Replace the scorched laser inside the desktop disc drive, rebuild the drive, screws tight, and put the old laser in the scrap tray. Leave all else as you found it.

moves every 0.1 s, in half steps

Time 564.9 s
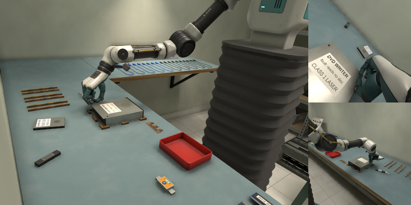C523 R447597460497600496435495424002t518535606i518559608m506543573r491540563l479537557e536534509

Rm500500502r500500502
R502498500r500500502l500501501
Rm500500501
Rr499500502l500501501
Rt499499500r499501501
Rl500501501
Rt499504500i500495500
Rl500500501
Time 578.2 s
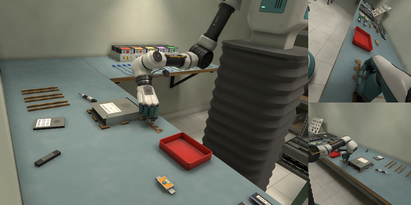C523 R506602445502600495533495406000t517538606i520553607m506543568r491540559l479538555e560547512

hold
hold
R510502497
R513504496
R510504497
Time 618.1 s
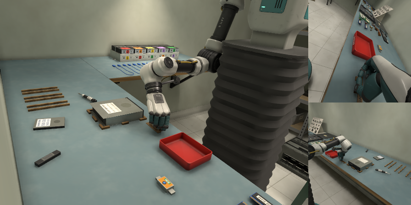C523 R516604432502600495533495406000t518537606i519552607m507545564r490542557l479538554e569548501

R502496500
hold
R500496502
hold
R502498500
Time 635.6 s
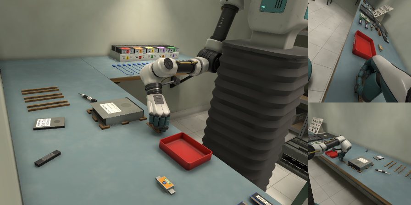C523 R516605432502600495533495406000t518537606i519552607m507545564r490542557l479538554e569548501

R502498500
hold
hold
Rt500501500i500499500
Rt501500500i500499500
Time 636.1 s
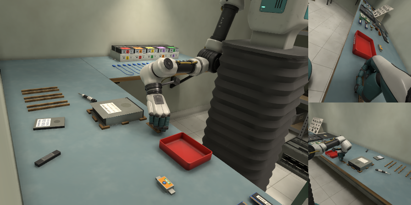C523 R516605432502600495533495406000t518537606i519552607m507545564r490542557l479538554e569548501

Rt500498500i500502500
Rt500496500i500503500
Rt500497500
Rt499500500i499504500m500499504r500500502l500500502
Ri499504500m500499507
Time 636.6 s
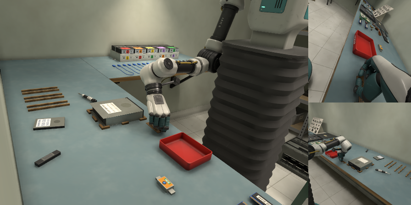C523 R516605432502600495533495406001t518534606i519556608m507545565r490542558l478538554e569548501

Rm500499507r500499506l500501504
Rm500499504r500500504
Rm499500502r499500503l501501503
Rm499500502r500500502
R502490500r500500502
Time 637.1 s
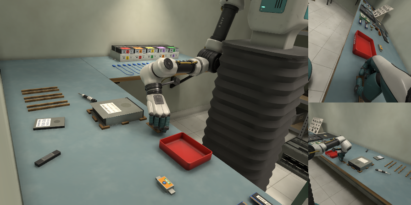C523 R516605432502600495533495406001t518535606i518559608m506543573r490541564l479539559e569548501

R502478500
R502474500r500499501
hold
Rr500499501
hold
R500498498
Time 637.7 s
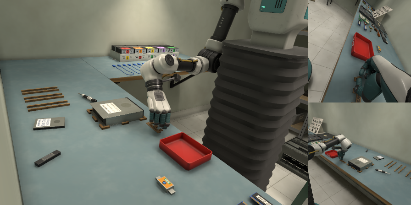C523 R516602432502600495533495406001t518535606i518559608m506543574r490540566l479539559e569548501

R498474500t500498500i500502500
R495430505
R478422527500498500500t500498501
R452456560500496500500
R431486584500494500500
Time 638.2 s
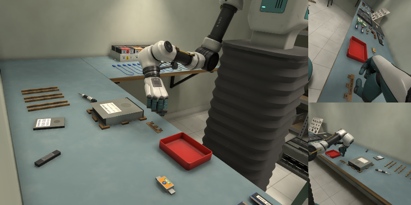C523 R511590438501600495534495406004t517533606i518561608m506543574r490540566l479539559e563547508

R422496593500492500500
R422496591500492500500
R422496591500494500500
R422496591500494500500
R424496589500494500500
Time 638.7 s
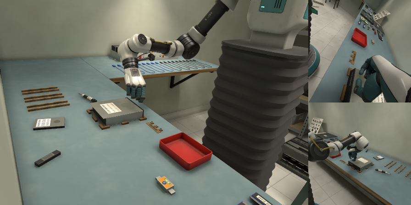C523 R490590463502600495540495409004t517533607i518561608m506543574r490540566l479539559e544537527

R429504586502494500500
R436516578502494500500
R455518555500496500500
R481508524
hold
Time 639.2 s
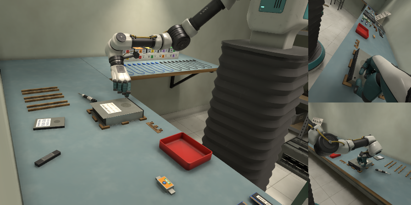C523 R475593480503600495543494410004t517533607i518561608m506543574r490540566l479539559e534529529

R504496499
hold
R506500501t500502499i500498499
R512506502t500505498i500496498m500500498r500500498l500500498
R512510502t500502499i500499499m501500500r499500500l500499500
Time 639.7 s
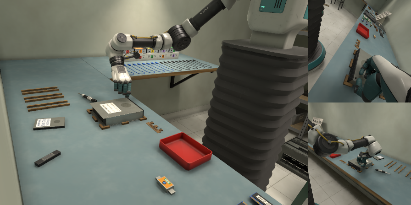C523 R476594480502600496544495410001t517535606i518559607m506543573r490540565l479540559e534530529

R508510499t500502499i500498499m500500499r500500498l500500499
R504508501t500501500m500500497r500500497l500500497
Rl501500497
Rt500498501i500501501m500500502r500500502l500500502
Rm500500502r500501503
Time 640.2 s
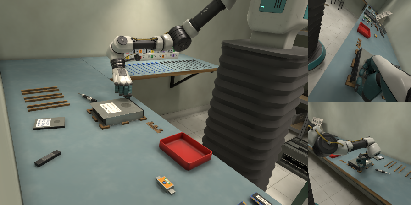C523 R477596480502600495544495410000t517537605i519558606m506543571r490540563l479539557e535531529

Ri500502502m500500502r500500502
Rm500501502r500500501
Rr500500501
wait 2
R500498498
R500498498500500502500
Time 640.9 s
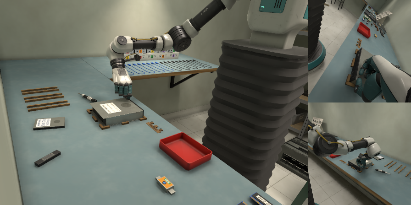C523 R477596480502600495544495410002t517535606i519560608m506544574r490540566l478539559e535530528

hold
hold
R504496501
R504496502502500500500
hold
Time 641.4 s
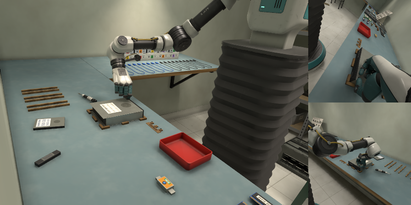C523 R477596480502600496544496410002t517535606i519560608m506544574r490540566l478539559e535531529

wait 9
R502498498
hold
hold
hold
hold
R504498501
hold
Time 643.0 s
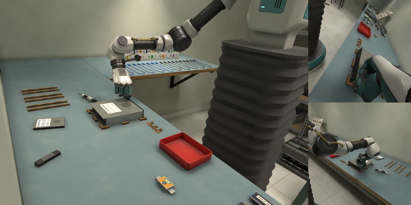C523 R477597480502600496544496410002t517535606i519560608m506544574r490540566l478539559e535531528

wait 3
R502498498
hold
R502500500
R502500500i499500500
hold
hold
Rt500504500i500495500
hold
hold
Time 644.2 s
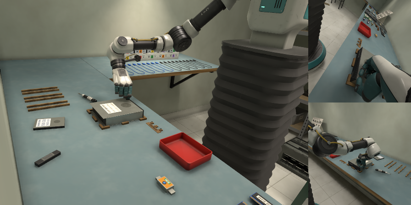C523 R477597480502600496544496410000t517538606i519556607m506544574r490540566l478539559e535531528

Rt500497500i500496500
Rt500497500i500500501
R502498498t500500499i500498499m500500499r500500499l501500499
Rt501504499i501497499m500500497r500500497l501500497
hold
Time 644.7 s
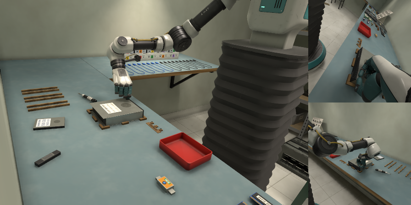C523 R477597480502600496544496410000t518537605i519553607m506544573r490540565l479539558e535531528

Rm500500497r500500497
Ri500497499m500500497r500500497l500500498
Rm500500497l500500498
Rt500503499m500500497r500500497l500501498
Rm500500497l500501498
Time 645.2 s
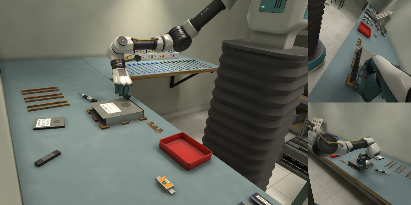C523 R477597480502600496544496410000t518538605i519553607m506544568r490540560l479540555e535531528

Rl501499499
hold
Rl501499500
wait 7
R502496500
hold
R500494500
R500494498
hold
R500494498
hold
hold
hold
hold
hold
R502494498
hold
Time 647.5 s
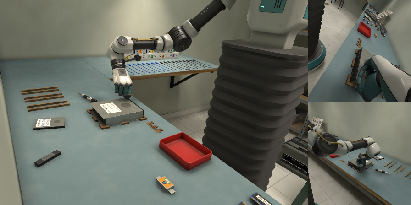C523 R477596480502600496544496410000t518538606i519553608m507544566r490540559l479539554e535531528

hold
R504494501
hold
hold
hold
hold
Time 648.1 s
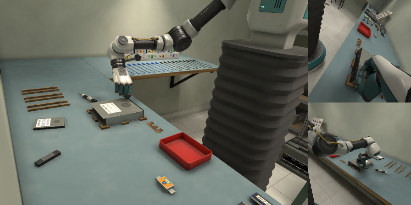C523 R477596480502600496544496410000t518538606i519553608m507544566r490540559l479539554e535531529

hold
hold
R502492498
R502486498
R504484501
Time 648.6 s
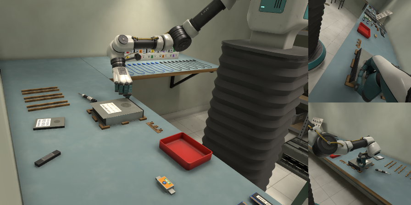C523 R477595480502600496544496410000t518538606i519553608m507544566r490540559l479539554e535531529

R504484501
hold
hold
hold
R521482474
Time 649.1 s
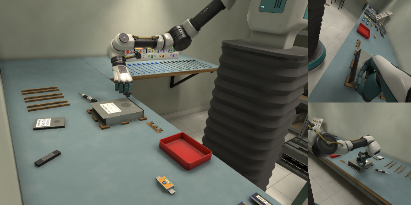C523 R478593480502600496543496410000t518538606i519553608m507544566r490540559l479539554e535530530

R543472449500504500500
R559478429500506500500
R567490420500506498500
R571496414498506498500
R572496412498506500500
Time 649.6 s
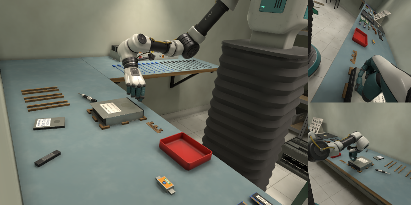C523 R494590460502600496539495408000t518538606i519553608m507544566r490540559l479539554e545538527

R569498414500508500500
R569498414500508500500
R567502418500506500500
R562510425500506500500
R538544454
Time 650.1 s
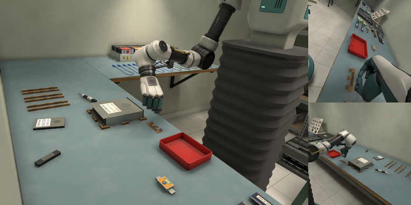C523 R510592439502600495533495406000t518538606i519553608m507544566r490540559l479539554e561547510

R516574482
R504558499
R500520500
hold
hold
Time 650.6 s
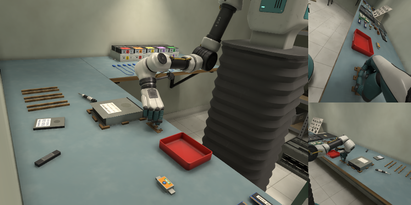C523 R511602438502600495533495406000t518538606i519553608m507544566r490540559l479539554e564548506

R508500499
R510502499
R508504499
R504504501
hold
